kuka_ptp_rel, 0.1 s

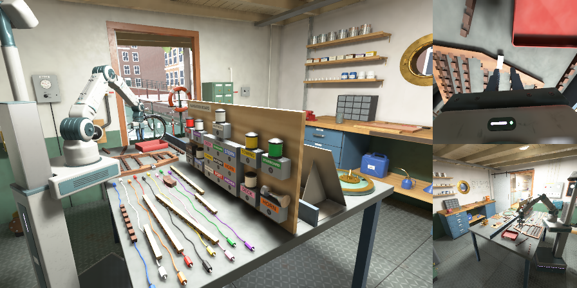R joints -27 41 -8 91 8 49 -61, 580 205 991, -2 0 -100, 97 -23 -2, 23. Torso joints 611. Base. Camera -473 -1106 1348, 82 51 -25, 53 -85 -2

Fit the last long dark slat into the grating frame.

PTP_REL {A1 2.18, A2 2.09, A3 -0.58, A4 -3.51, A5 0.58, A6 1.28, A7 -0.83}
